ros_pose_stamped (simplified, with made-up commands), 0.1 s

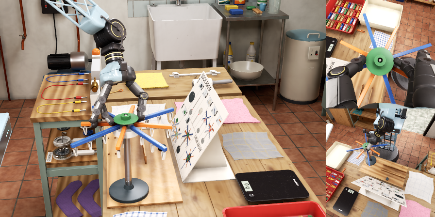R 572 -5 1095, 10 -60 -80, -98 -17 1, 74, tips 0 -52 176, 30 106 172, 0 46 178, -30 95 176. Camera 499 -1281 1714, 14 90 -42, 99 -15 0
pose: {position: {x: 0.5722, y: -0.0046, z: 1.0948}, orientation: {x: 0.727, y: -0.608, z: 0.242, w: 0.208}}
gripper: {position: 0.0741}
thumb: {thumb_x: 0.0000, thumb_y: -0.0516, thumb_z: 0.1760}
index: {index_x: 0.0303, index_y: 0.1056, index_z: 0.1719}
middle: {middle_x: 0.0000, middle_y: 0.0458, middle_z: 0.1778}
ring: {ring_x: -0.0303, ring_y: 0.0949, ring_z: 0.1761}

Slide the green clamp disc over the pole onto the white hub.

pose: {position: {x: 0.5722, y: -0.0045, z: 1.0878}, orientation: {x: 0.727, y: -0.608, z: 0.242, w: 0.207}}
gripper: {position: 0.0591}
thumb: {thumb_x: 0.0000, thumb_y: -0.0435, thumb_z: 0.1749}
index: {index_x: 0.0303, index_y: 0.1087, index_z: 0.1693}
middle: {middle_x: 0.0000, middle_y: 0.0332, middle_z: 0.1760}
